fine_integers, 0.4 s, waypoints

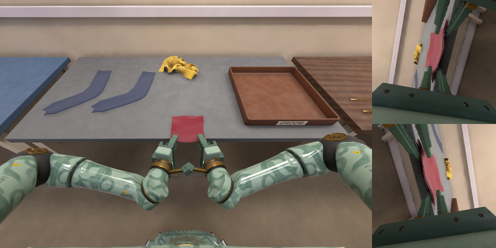R 469 -56 15, 94 23 -25, 26 -1 97, 13. L 466 42 14, 93 -25 -26, -27 -1 -96, 13. Base. Head 0 52. Camera 175 0 487, 62 0 -79, 0 -100 0
46903,-5600,1499,13116,15605,12753,1344,46619,4215,1403,-13074,15768,-12847,1295,0,0,0,-3,9061

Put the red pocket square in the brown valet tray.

46703,-5600,499,13126,15645,12729,45,46619,4215,403,-13061,15794,-12830,0,-35,-16,9,18,9083
